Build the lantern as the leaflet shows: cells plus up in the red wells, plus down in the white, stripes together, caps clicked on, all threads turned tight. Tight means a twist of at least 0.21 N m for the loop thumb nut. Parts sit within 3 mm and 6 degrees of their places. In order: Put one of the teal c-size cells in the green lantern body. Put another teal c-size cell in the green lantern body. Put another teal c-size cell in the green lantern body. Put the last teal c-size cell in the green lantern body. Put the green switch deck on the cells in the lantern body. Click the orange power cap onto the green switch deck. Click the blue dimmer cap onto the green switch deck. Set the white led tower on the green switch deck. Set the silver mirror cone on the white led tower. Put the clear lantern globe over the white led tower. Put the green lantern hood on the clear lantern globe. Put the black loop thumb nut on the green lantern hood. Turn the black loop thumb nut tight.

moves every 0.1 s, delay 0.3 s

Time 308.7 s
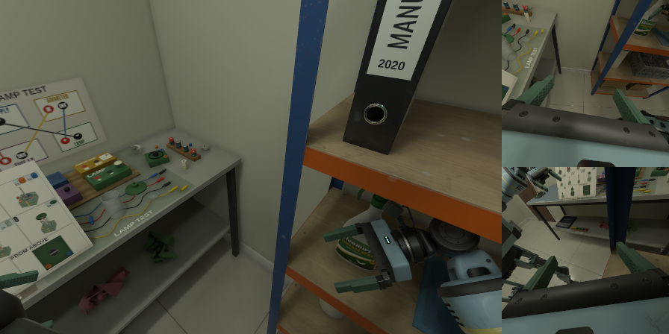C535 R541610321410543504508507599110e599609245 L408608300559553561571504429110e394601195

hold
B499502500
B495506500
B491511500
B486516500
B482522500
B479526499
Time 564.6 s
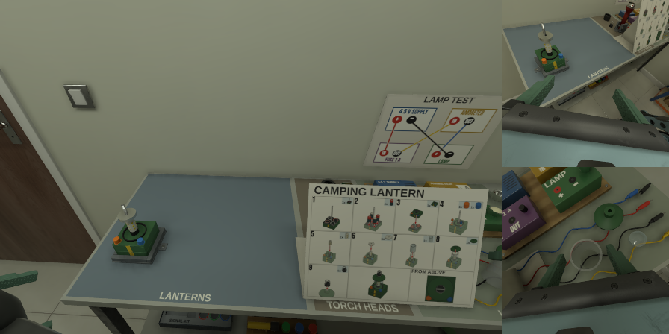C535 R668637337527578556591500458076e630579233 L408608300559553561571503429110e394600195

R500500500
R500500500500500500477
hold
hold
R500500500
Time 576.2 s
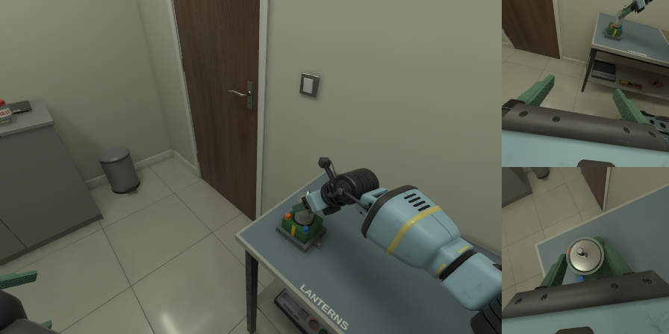C535 R539624377468578554586500551068e586579276 L408608300559553561571504429110e394600195

R506499490
R513496478
R523491469
R528483467500502500500
R534473475499506500500
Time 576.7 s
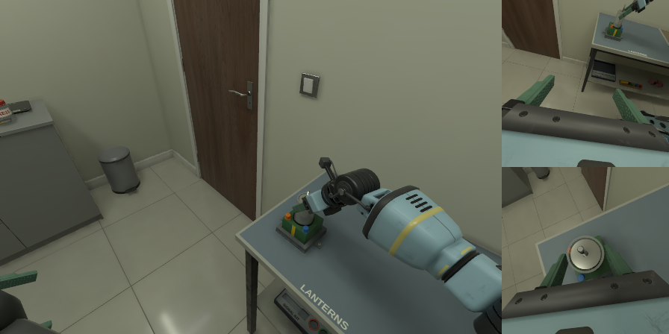C535 R540624375468578554586500551068e588580274 L408608300559553561571503429110e394600194

R539464486499509500500
R541459492499510500500
R542460493499510500500
R542459493499510500500
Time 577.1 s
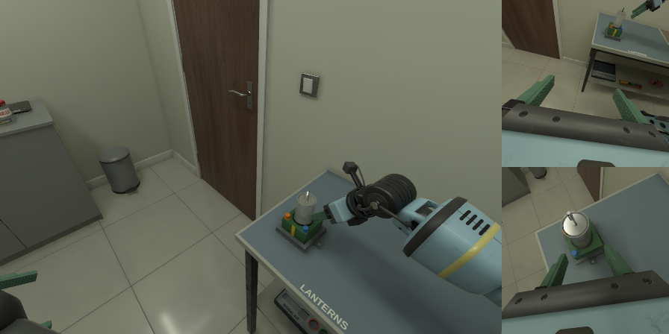C535 R552617363471578555588500547068e605580265 L408607300559553561571504429110e394600195

R541460493499510500500
R539462493499510500500
R536465493499510500500
R528473495499507500500
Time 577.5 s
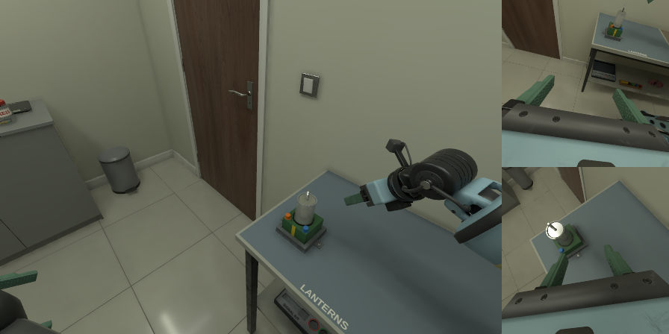C535 R571599359480579558594500533068e616572260 L408608300559553561571504429110e394600195

R518482497499505500500
R509492499
hold
hold
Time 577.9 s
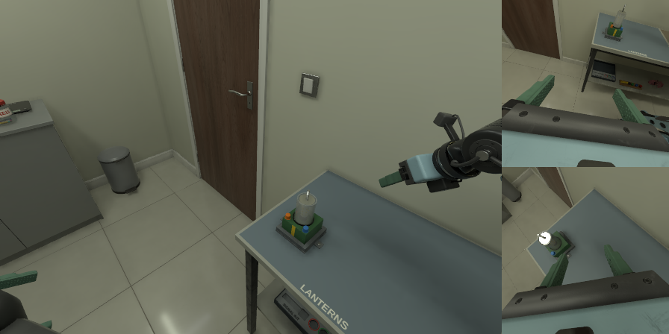C535 R586584357487580559598501520068e621564256 L408608300559553561571504429110e394600195

hold
B501499498
B502498491
B505496482
B508493473
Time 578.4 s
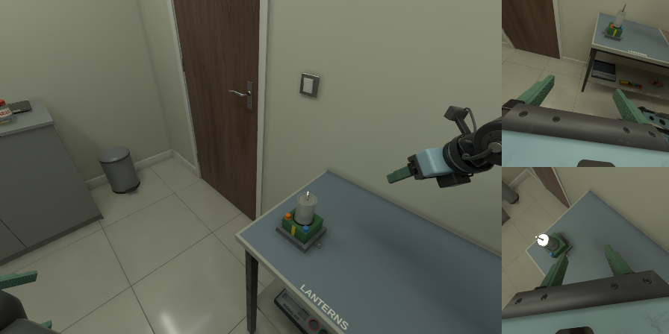C535 R588582356489580559598501518068e622563256 L408608300559553561571504429110e394600195

B510490464
B512488456
B514486448
B516484441
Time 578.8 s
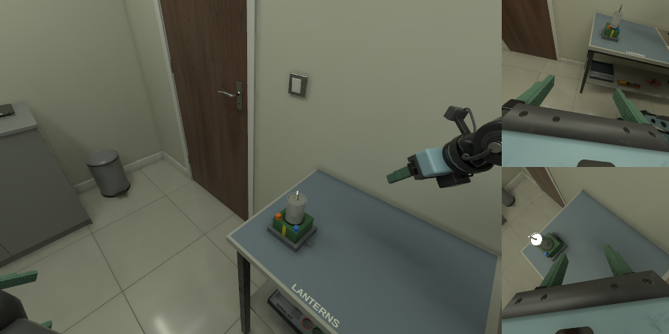C535 R588582356489580559598500518068e622563256 L408608300559553561570503429110e394600195

B517482435
B519481430
B520480426
B520479424
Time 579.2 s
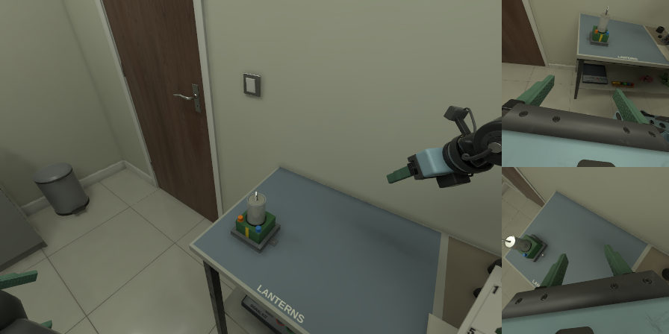C535 R588582356489580559598500518068e622563256 L408608300559553561570503429110e394600195

B521478421
B521478420
B521478420
B520479422
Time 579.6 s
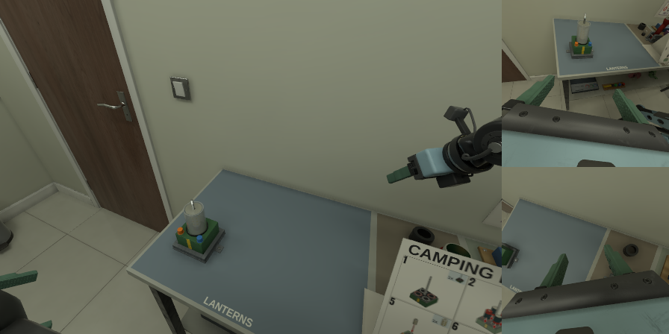C535 R588582356489580559598500518068e622563255 L408608300559553561570503429110e394600194

B520479424
B519480428
B518482433
B517483438
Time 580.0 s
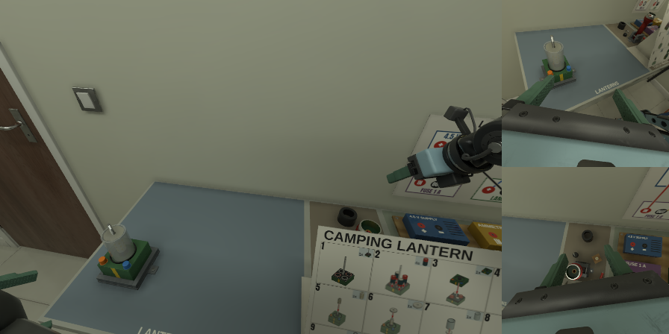C535 R588582356489580559598501518068e622563255 L408608300559553561570503429110e394600194

B515485444
B513487451
B511489459
B509492468
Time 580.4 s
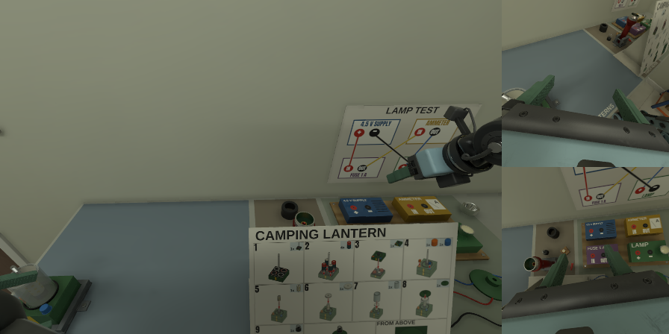C535 R588582356489580559598501518068e622563256 L408608300559553561570503429110e394600194

B506494477
B504496486
hold
hold
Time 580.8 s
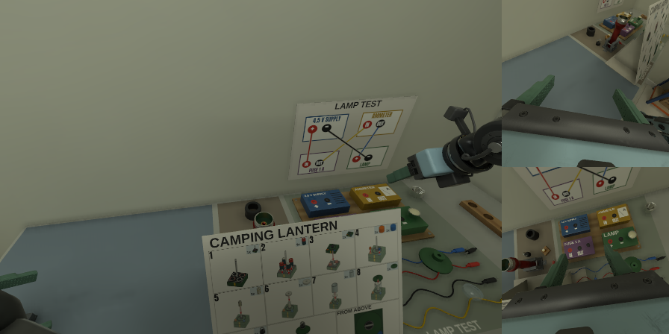C535 R588582356489580559598501518068e621563256 L408608300559553561571504429110e393600194

hold
hold
hold
R502502500500500500480 L502500502500501500460
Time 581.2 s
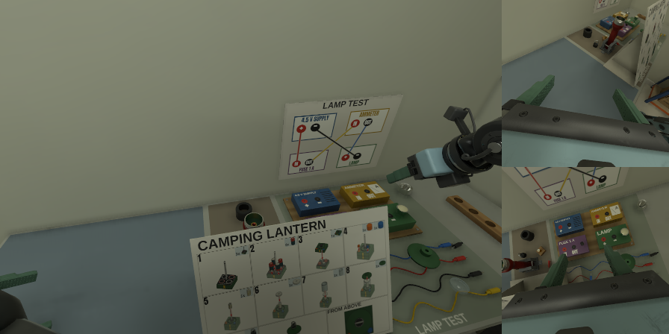C535 R588582356489580559598501518068e622563256 L408608300559553561571504429110e394600194

R509512498500502500500 L510504509500504502460
R517524497500505500500 L521508518499508503460
R527538495500507500500 L533511528498513505460
R534547494500508500500 L540514536498517506470
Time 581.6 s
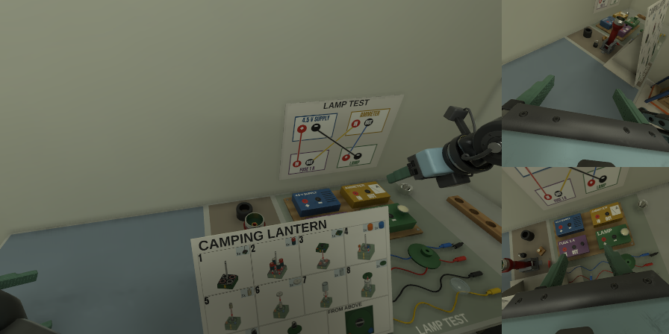C535 R588582356489580559598500518064e622563256 L408608300559553561570504429109e393600195

R537552493500509500500 L544515539498518506500
R537551493501509500500 L544515539498518507500
R538551492501510499500 L544515539498518507500
R537550492501510499500 L543515538498518506500
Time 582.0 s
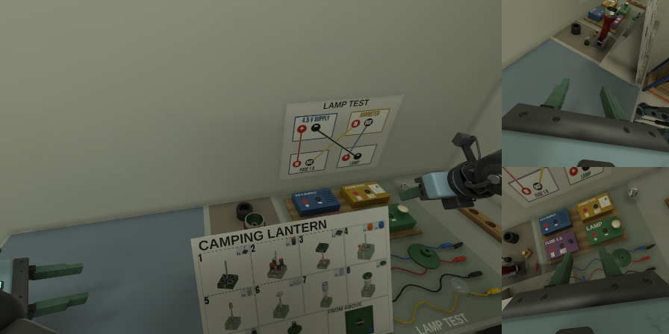C535 R599598354495580560600501508048e625570249 L421612312566558548555506417051e383602211

R532544494500508500500 L538513535498516506500e497492572
R528538495500507500500 L533511531499514505500
R523532495501506500500 L531510528499514505500
R517525495500504499500 L531511527498513505500e523505553
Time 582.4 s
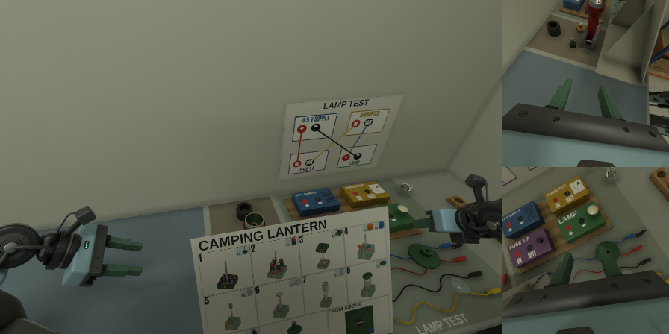C535 R616620351504579561600500494048e627578242 L441619329570566527530507405050e373600244

R512516497500503499500 L531511528499513504500e535513548
R508511499500502500500 L533512529499514504500e541512548
R504505500 L536512532498515505500e547505551
L538513534498516506500e553499553
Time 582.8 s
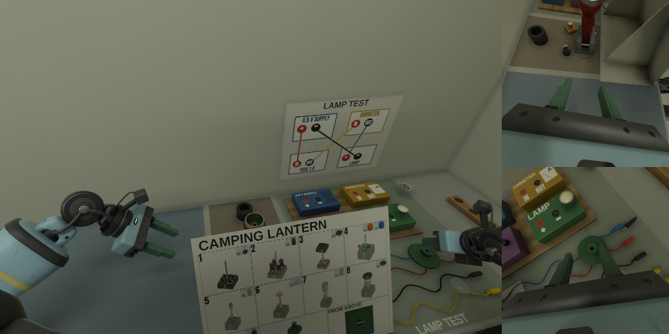C535 R626634349509579560599500485048e626583239 L454624342568573510509506401050e379599270

R500499500 L539512535499517506500e557492551
L536513532499516506500
L528509525500512505500
L518506517500507503500
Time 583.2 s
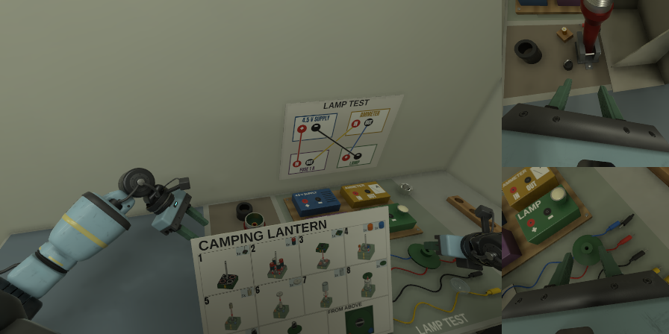C535 R628637349510579560599500483048e625584239 L469630356563578493485503401050e400602293

L508503508500503501500
hold
hold
hold
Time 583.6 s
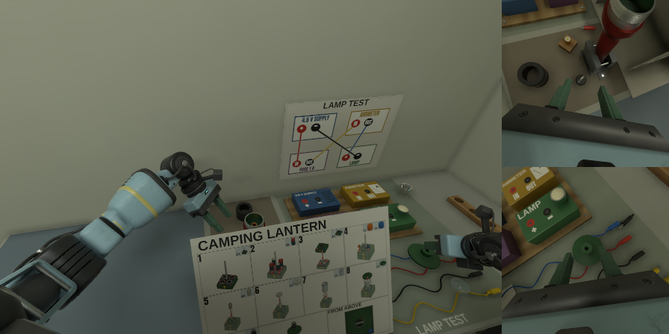C535 R628637349510580560599500483048e625584239 L481634367554582480467500406050e419596308

L507514499
L514527496
L516532495
L513530496
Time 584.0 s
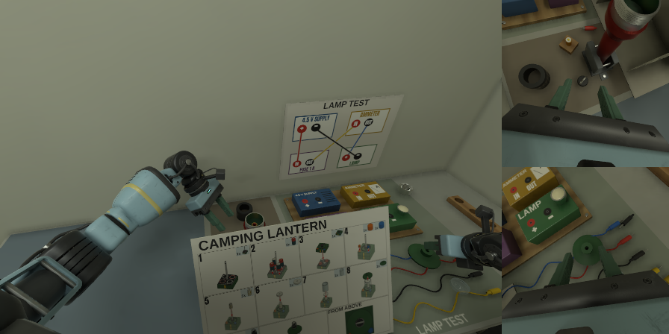C535 R628637349510579560599500483048e625584239 L482634367554582480466500406050e420595308

L509526497
L505521498
L502512499
hold
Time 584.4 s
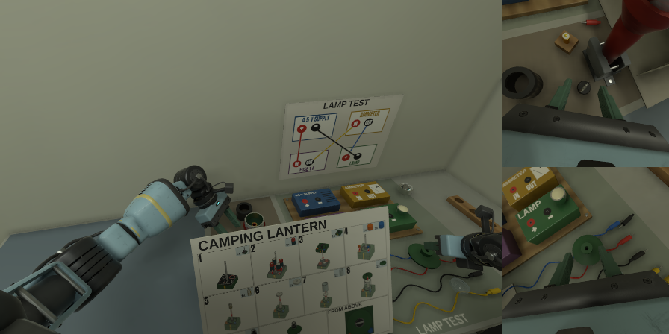C535 R628637349510580560599500483048e625584239 L488647366554582480466500406050e425599307

hold
L500500501500500500469
hold
hold
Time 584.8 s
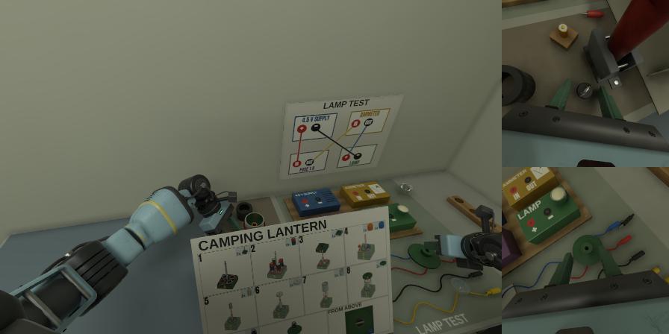C535 R628637349510579560599500483048e625584239 L489653365554582480466500406050e427600306

hold
hold
hold
hold
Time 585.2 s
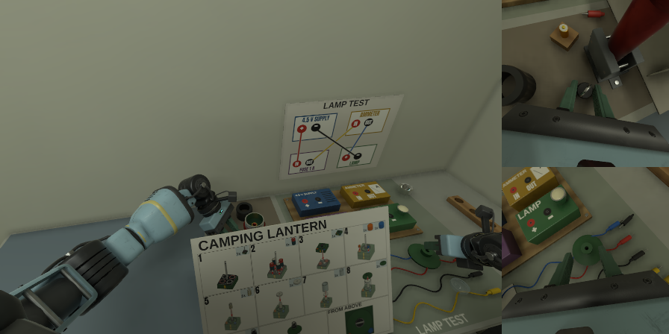C535 R628637349510579560599500483048e625584239 L489653365554582480466500406029e428600307

hold
R501508505
R502516510
R502521513501500500500 L500500500
R503522513
R502519510
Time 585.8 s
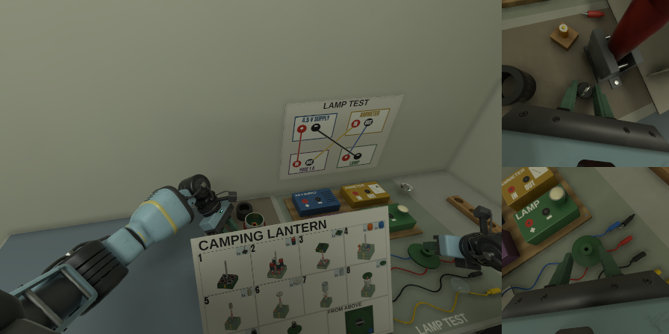C535 R628640351510580560599500483048e624584240 L489653366554582480466500406028e428600307

R501513507
R501506503
hold
hold
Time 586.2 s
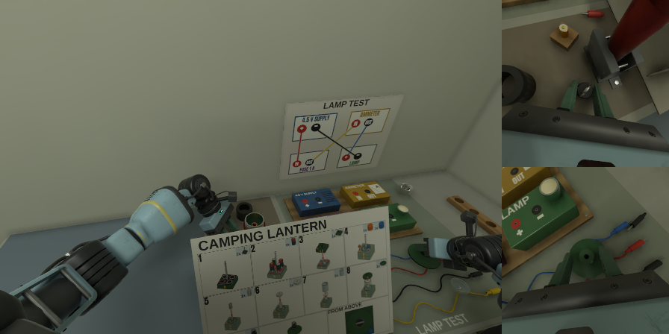C535 R629648355510579560599500483048e619587246 L489653365554582480466500406028e427600306

R500500500500501500469
hold
hold
hold
hold
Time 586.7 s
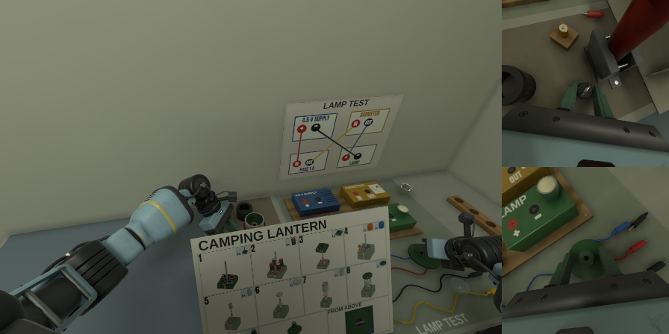C535 R629649356511579560598500482044e617588248 L489653365554582480466500406028e427600307

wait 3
R498487501500499500500 L498486498500498500500
R493474502 L496471496500496500500
R483465504500497500500 L490462491500491500500e473505488
R472466507500495500500 L485460485500485500500
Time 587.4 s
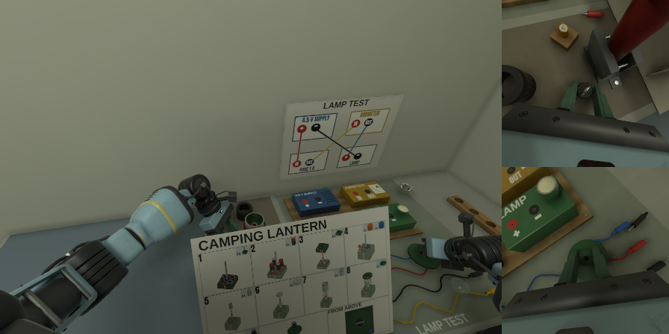C535 R629649356511579560598500482027e617588248 L489653365554582480466500406028e428600306

R465463509500494500500 L481456483500481500500
R461458511500494500500 L480450481499479500500
R459455512500493500500 L478447479499478500500
R458455512500493500500e496481517 L478446479499478500500e468493485
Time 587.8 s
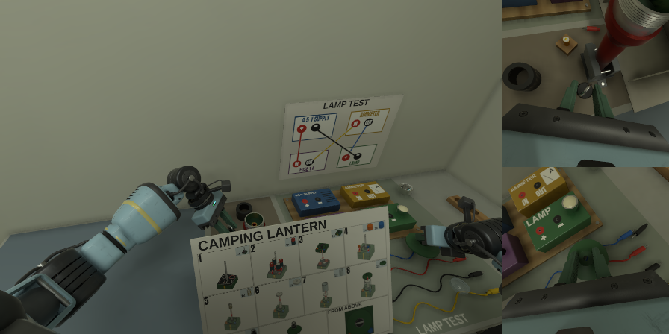C535 R622636358508579561599500487027e620584247 L485638361556582489480501402028e415602302

R457455511499493501500 L478446479499478500500e473491488
R458455511499493501500 L477446480499477500500e475487492
R458455511500493500500 L477447480499477500500e478484496
R458455511500493500500 L478448480500478500500e482482500
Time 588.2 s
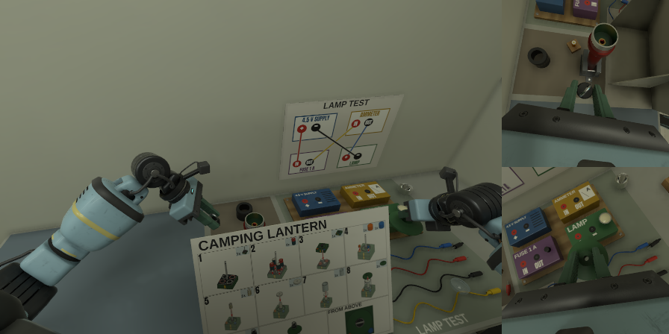C535 R605617362502579562600500497027e619577253 L476615353557582508513501401028e399600294

R457457509500493500500 L481455483500482500500e487483503
R455463507500493500500 L486468488499487500500e489483504
R451471502500492500500 L492481493499492500500e490485502
R448479497500492500500 L496492498
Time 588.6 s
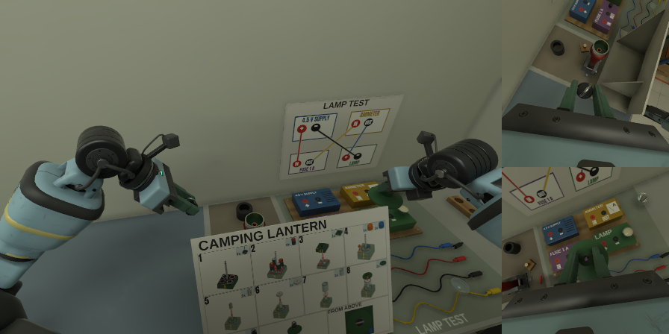C535 R586597367495579561600500508027e614569262 L467592344551582527546501411028e389593292

R445487492500492500500
R441494488500492500500
R440497486500492500500
R439499484500491501500
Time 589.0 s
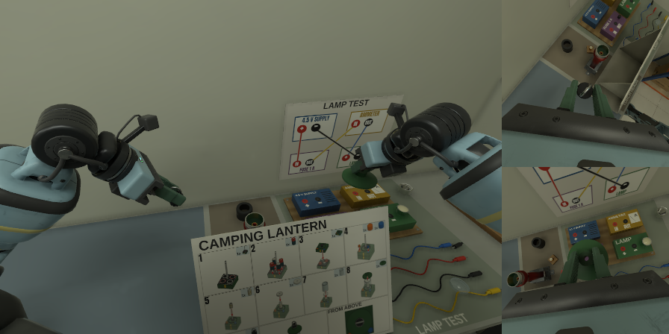C535 R565584368489579560598500519027e607563270 L463582340547582533557501418028e386587293

R440500484500491501500
R442501484500492500500
R451500487500493500500
R465500491500495500500
